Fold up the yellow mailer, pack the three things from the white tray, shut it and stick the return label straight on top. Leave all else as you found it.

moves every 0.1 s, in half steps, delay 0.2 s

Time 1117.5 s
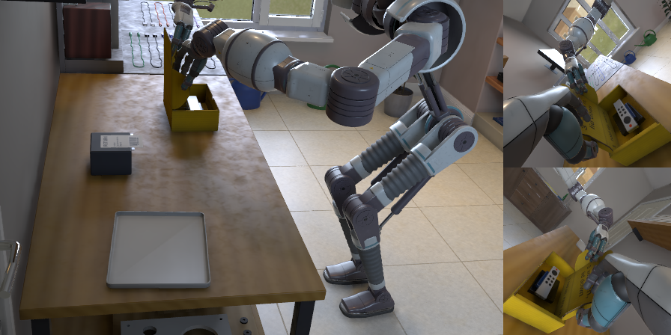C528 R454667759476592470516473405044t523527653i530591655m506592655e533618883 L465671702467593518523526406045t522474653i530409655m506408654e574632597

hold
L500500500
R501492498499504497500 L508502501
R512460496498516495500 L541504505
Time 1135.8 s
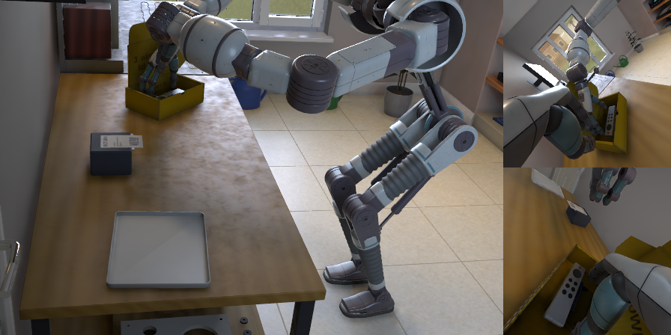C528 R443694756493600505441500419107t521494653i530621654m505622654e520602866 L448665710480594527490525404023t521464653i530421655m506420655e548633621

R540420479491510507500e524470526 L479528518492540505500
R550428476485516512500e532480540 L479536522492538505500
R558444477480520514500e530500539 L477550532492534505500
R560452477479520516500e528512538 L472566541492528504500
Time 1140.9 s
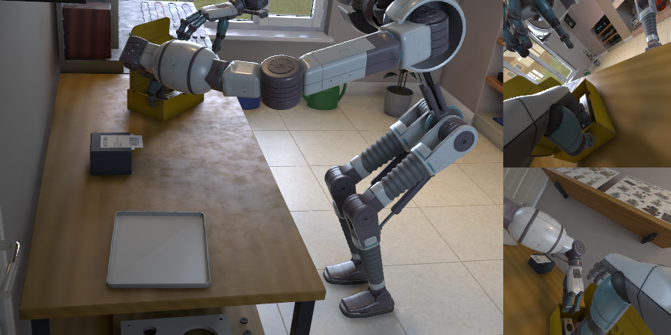C528 R475653740461589477423455454107t521494653i530621654m505622654e531604879 L445700722484596525457516411006t521458653i530433654m506430655e540647638

L572500463503462499500
L573500463503460499500
L572500467503460499500
L571500471501462498500e579482419
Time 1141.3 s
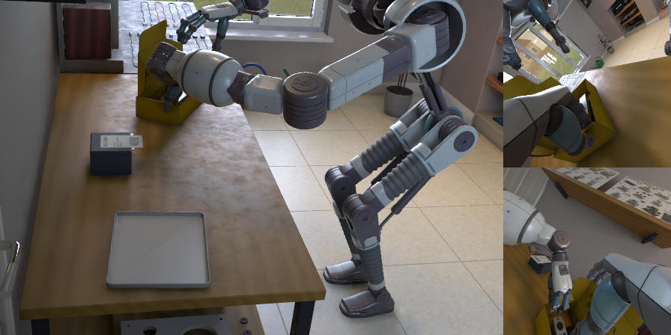C528 R475653740461589477423455454107t521494653i530621654m505622654e531604879 L458700714478596519482515403006t521458653i530433654m506430655e556648616

L567500476500464500500e573476429
L563500479502466501500e567476440
L555500484503470499500
L544500486503474499500
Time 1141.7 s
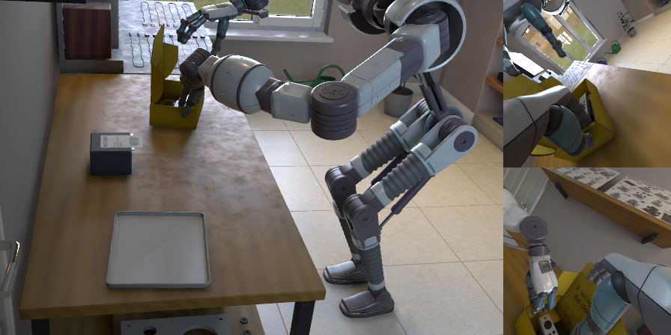C528 R475653740461589477423455454107t521494653i530621654m505622654e531604879 L471699708473595512508515401006t521458653i530433654m506430655e571643602

L531500492500482500500
L519500494500488500500
L510500497
hold
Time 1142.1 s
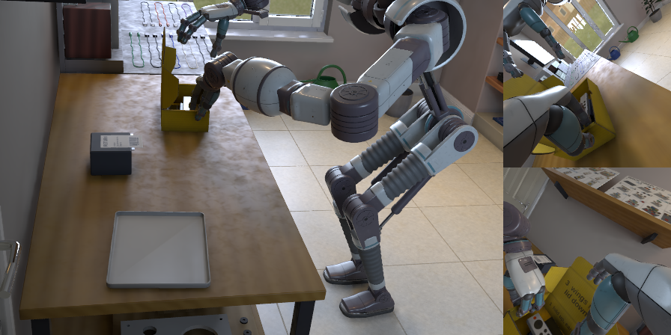C528 R475653740461589477423455454107t521494653i530621654m505622654e531604879 L479699705471595508524516404006t521458653i530433654m506430655e578641596

hold
L500500500
hold
Rt521509502i501510497m500504500
Rt557544495i503526490m500517498
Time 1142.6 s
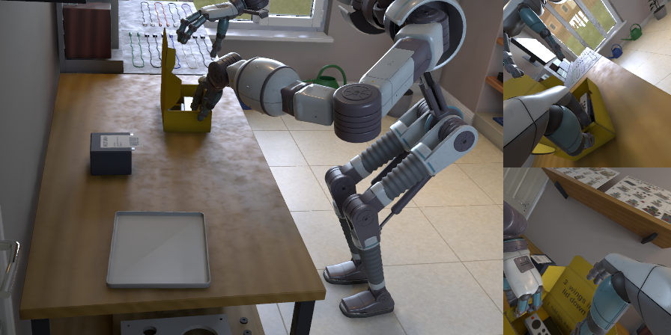C528 R475653740461589477423455454107t521494653i530621654m505622654e531604879 L480699705471595508526516405006t521458653i530433654m506430655e579641596

Rt572578474i505539480m500544490
Rt549602450i506544470m501556478
Rt502595443m501547474
Rt480561461i503516485m501521485
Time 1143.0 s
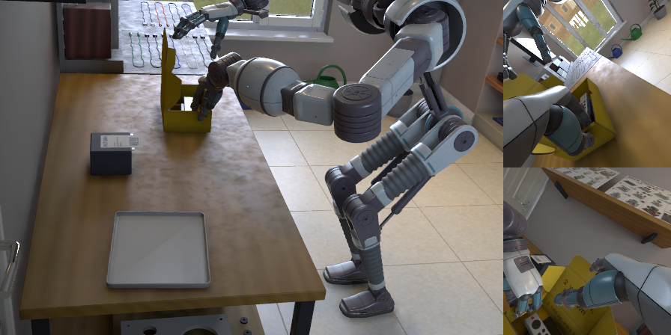C528 R475653740461589477423455454077t596564632i535660636m505663646e530604879 L480699705471595508526516405006t521458653i530433654m506430655e579641596

Rt478530481i501506493m500510491
Rt489511492m500505495
R498502499498502499500t493504498m500504496
R484508496t496502500
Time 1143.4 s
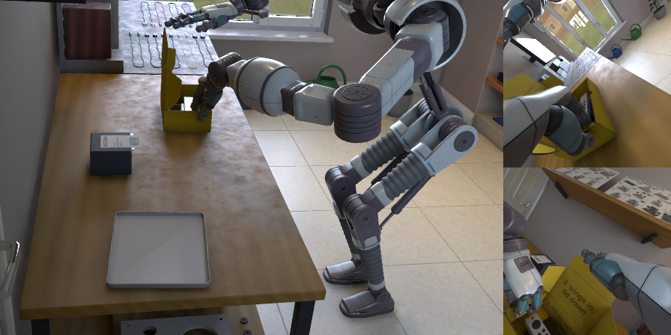C528 R475653740461589477423455454036t577626592i537677620m506688627e531604879 L480699705471595508526516405006t521458653i530433654m506430655e579641596

R466518494500504500500
R457522490502506501500 Lt503490498i499505498m500505498
R459522491500506500500
R477512494e488500485
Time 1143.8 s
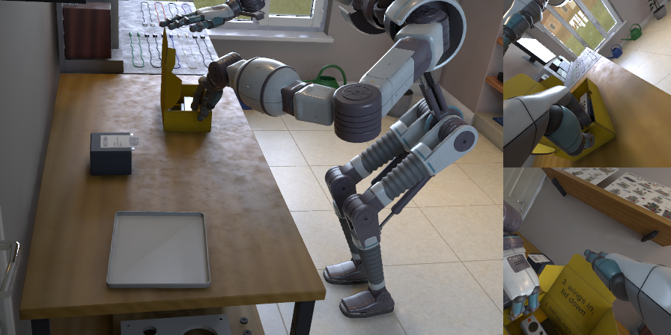C528 R469656739461589478422455457035t573628592i537677619m506690626e528606877 L480699705471595508526516405006t521458653i530433654m506430655e579641596

R492506499
R499498502t500500499
hold
Rt499500500
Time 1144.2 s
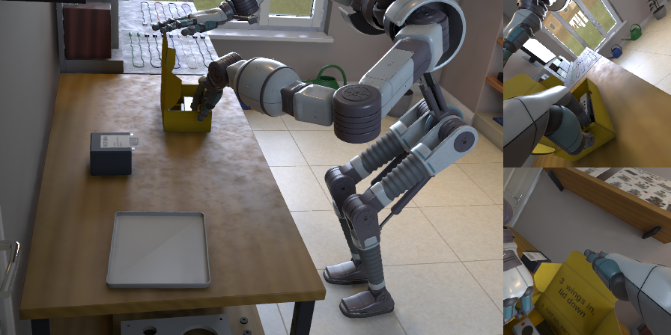C528 R466658738461589478421455458035t573628592i537677619m506690626e527606875 L480699705471595508526516405006t521457653i529433654m505429655e579641596

L500500500
R500508500
R500520500
R508526501
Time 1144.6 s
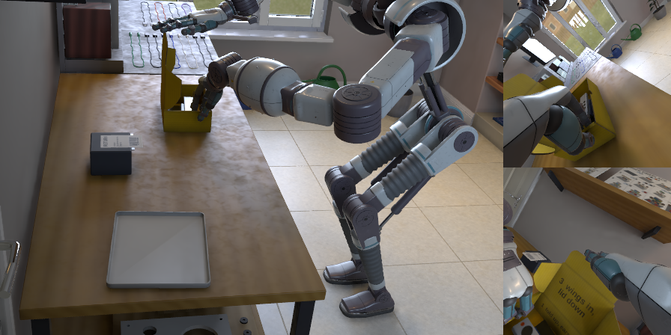C528 R466658738461589478421455458035t572628592i537677619m506690626e527606875 L480699705471595508526516405006t521457653i529433654m505429655e579641596

R523520502
R538512506
R552512509e510504512
R545512506i501499502
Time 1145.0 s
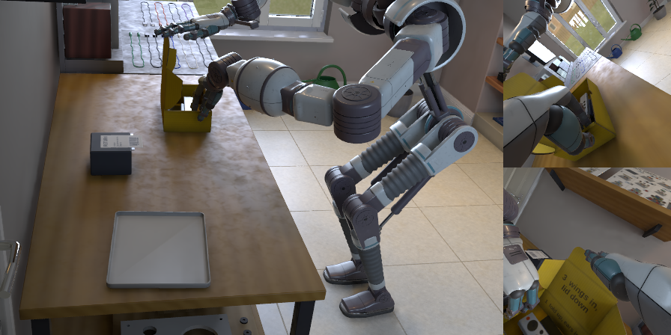C528 R470662739460589478421455458036t572628592i537678618m506690626e527609876 L480699705471595508526516405006t521457653i529433654m505429655e579641596

R523508502
Ri500497503
R500502500i501497503
R500502500i501497504
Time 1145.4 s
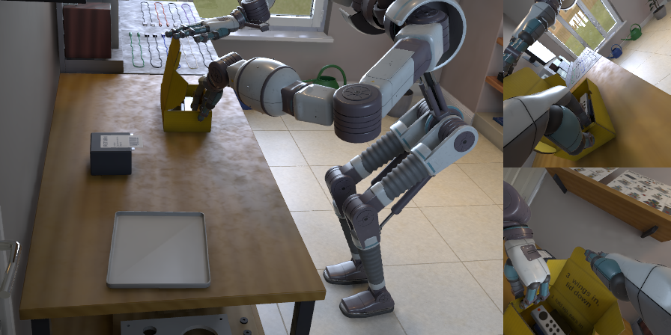C528 R476663740460589478421454458036t572628592i537680617m506690626e528610877 L480699705471595508526516405006t521458653i529433654m505429655e579641596

Ri501497505
Ri500496505 Lt501495499i500503499m500503499
Ri500497503 Lt500499500i500501500m500501500
Ri500496504 Lt500501500i500499500m500499500
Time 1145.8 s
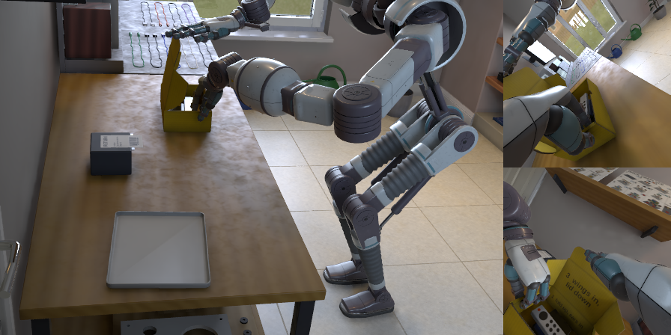C528 R476663740460589478422454458036t572628592i538679618m506690626e528610878 L480699705471595508526516405006t521458653i529433654m505429655e579641596

hold
Ri500496504 Lt500501500i500499500m500499500
Ri500497503 Li500498500m500498500
Ri501498501 Lt501505500i500494500m500494500
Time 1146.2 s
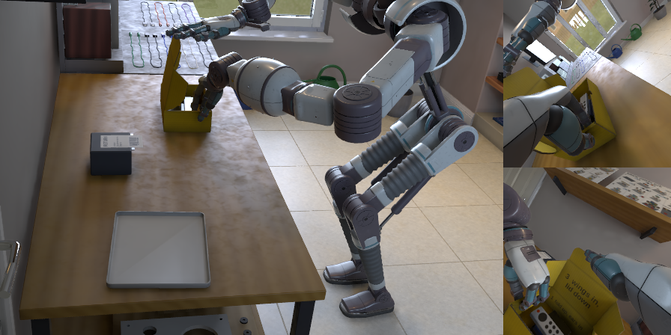C528 R476662740459588477422453459035t572628592i537677620m506690626e529610878 L480699705471595508526516405009t521459654i529431654m505428655e579641596

Lt501507499i500491500m500492499
Ri501499500 Lt501505499i500492500m500494499
Ri501499500 Lt500501500
Ri500499499 Li500498500
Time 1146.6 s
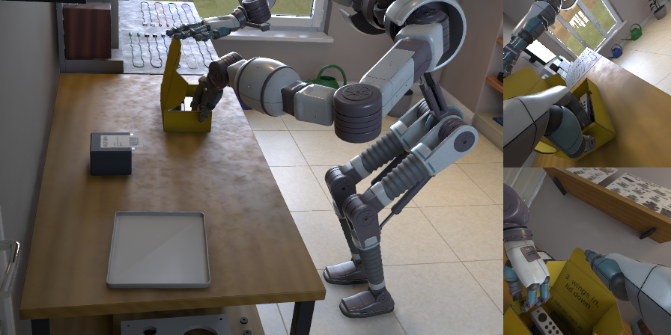C528 R476662740459588477422453459035t572628592i538676621m506690626e529610878 L480699705471595508526516405022t522465653i530423654m505421654e579641596

Ri501500497
Ri501501496 Lt500499500
Ri501502495
Ri500500497 L500492500
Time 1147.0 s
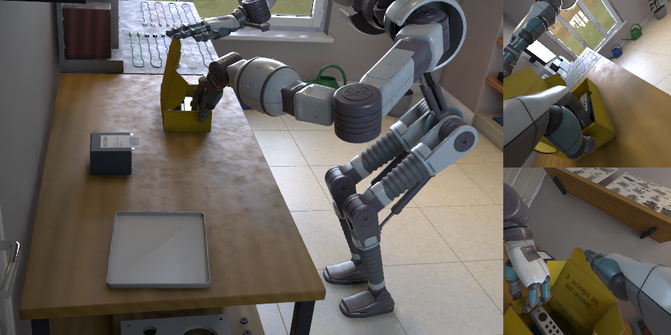C528 R476663740459589477422454458035t572628592i538678618m506690626e529610878 L480699705471595508526516405023t521464653i530421654m505420654e579641596

L500480500
L502464501504498506500
Ri500499501 L503450503509494516500e523486483
L500452506512490526500m501500500
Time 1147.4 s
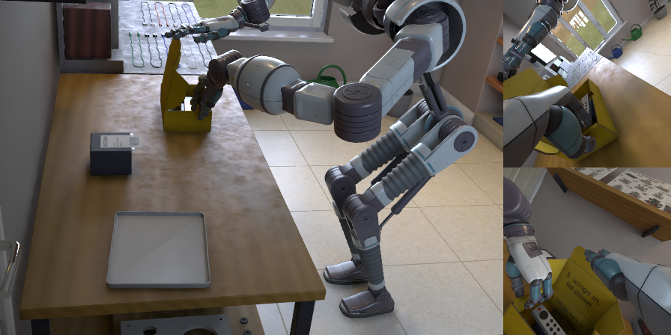C528 R476663740461589478421455458036t572628592i538678615m506690626e528610877 L480695705470595509526517405023t522464653i530421654m505420654e579640595

Ri500499502 L490462509515490529500
Ri500499503 L481478510515490529500
L474486512515490529500
Ri499499503 L472488511515490529500
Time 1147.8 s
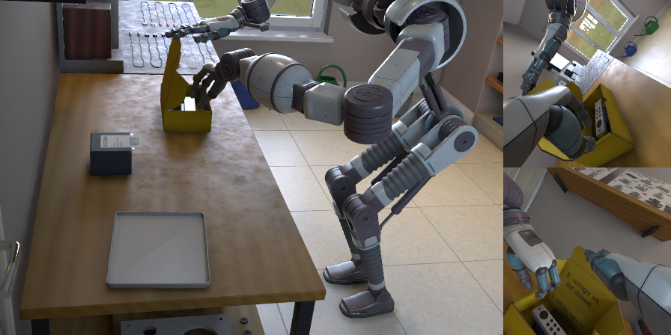C528 R476663740461589478421455458036t572628592i538678616m506690626e528610877 L478687707452587514528531409023t521464653i530421654m506420654e585641592

Ri499498503 L474488514517490530500
Ri499498504 L474486514517490530500
L474488514514490531500
R498504499 L469486510514488531500
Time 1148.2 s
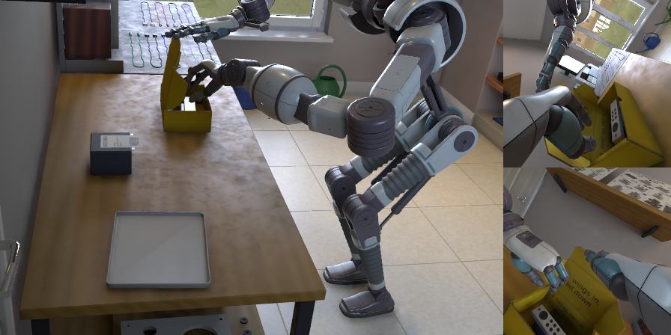C528 R476663740460589478421455458036t572628592i537679617m506690626e528610877 L471683710435573519527546415023t521464653i530421654m506420654e589652594

R496506500i500497505 L461480507513488528500
R497510501i500496505 L463482501511492521500
R504512501500500500500 L478490501
R513516500499500502500i500496505 L494498500502498505500
